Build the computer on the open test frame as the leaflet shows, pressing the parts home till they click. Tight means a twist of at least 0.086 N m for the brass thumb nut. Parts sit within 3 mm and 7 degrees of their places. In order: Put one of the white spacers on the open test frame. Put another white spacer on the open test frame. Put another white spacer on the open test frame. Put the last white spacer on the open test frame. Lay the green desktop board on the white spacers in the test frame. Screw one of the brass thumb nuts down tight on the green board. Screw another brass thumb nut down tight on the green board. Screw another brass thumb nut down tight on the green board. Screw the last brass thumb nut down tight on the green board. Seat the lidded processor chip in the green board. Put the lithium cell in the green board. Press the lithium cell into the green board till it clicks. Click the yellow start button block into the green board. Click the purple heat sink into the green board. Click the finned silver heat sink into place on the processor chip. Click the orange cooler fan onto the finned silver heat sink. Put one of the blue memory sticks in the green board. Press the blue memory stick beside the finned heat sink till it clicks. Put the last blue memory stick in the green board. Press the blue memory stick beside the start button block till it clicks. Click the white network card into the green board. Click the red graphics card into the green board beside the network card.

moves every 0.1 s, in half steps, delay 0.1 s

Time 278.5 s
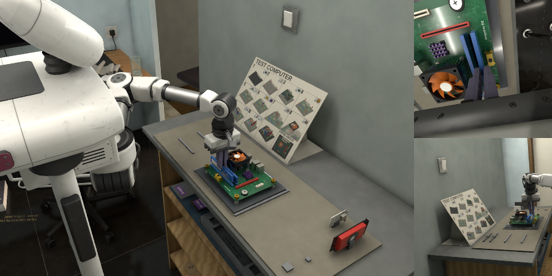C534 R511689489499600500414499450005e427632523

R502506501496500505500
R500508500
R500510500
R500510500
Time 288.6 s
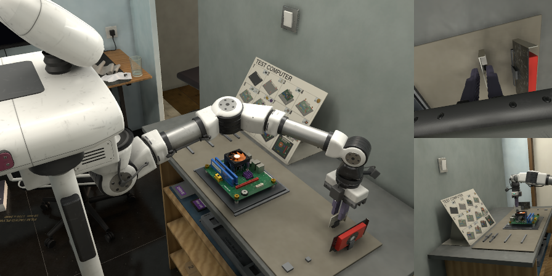C534 R595696437500600500551500414014e513632477

R500500500500500500486
hold
hold
hold
hold
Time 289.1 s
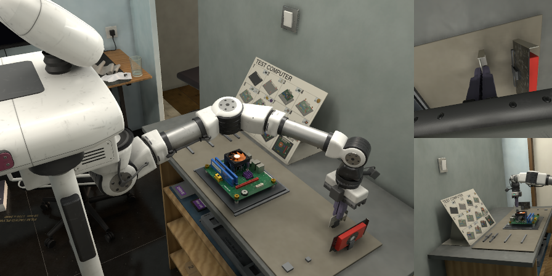C534 R595697437500600500551500414001e513632477

hold
R500478500
R500456500
R496434502
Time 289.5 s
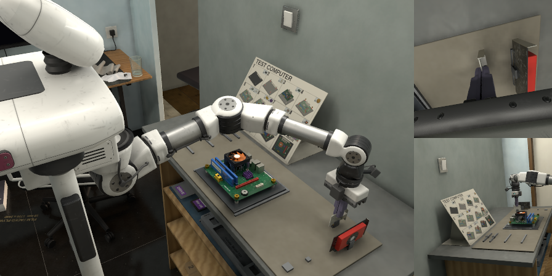C534 R595694437500600500551500414000e513632477

R487428508
R457440530
R424460553
R404478570
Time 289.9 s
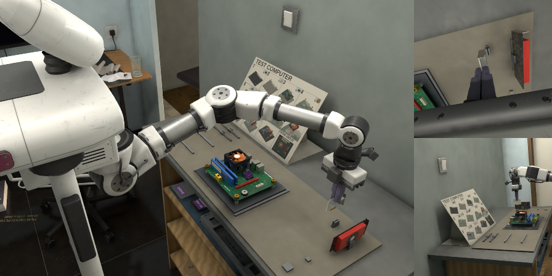C534 R589681441500600500551500414000e510624480

R398488571
R397496573e408492588
R394502573e406516587
R396506574e399518579
